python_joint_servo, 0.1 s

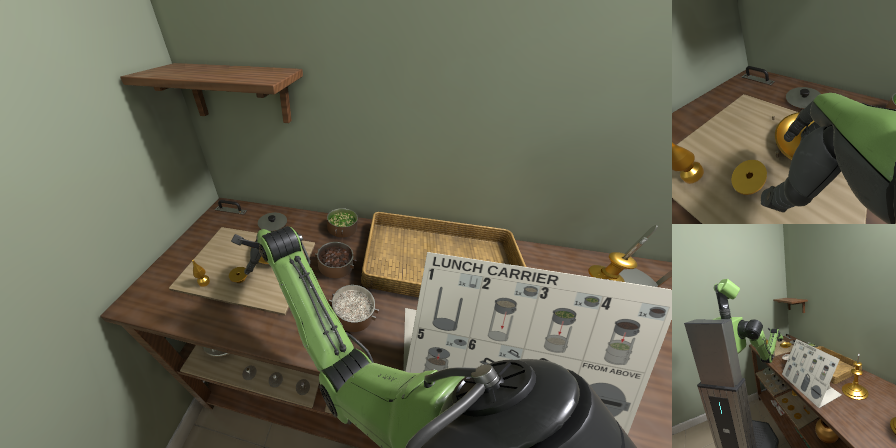R joints 27 -1 95 -75 45, 660 -122 103, 31 45 -84, 83 -56 0, 44, tips 15 6 124, 15 88 125, 6 44 74, -10 41 66. Torso joints 696. Base. Head -33 40. Camera 121 -47 641, 64 -42 -64, -55 -84 0
arm.servo_j([0.475, -0.024, 1.664, -1.302, 0.792])
arm.gripper.move(0.044)
arm.move_thumb(0.015, 0.006, 0.124)
arm.move_index(0.015, 0.088, 0.125)
arm.move_middle(0.006, 0.044, 0.074)
arm.move_ring(-0.010, 0.041, 0.066)
torso.move(0.696)
base.move(0.000, 0.000, 0.000)
head.move(-0.577, 0.699)

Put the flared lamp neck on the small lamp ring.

arm.servo_j([0.466, -0.026, 1.623, -1.248, 0.789])
arm.move_thumb(0.014, 0.006, 0.124)
arm.move_middle(0.007, 0.043, 0.073)
arm.move_ring(-0.010, 0.040, 0.065)
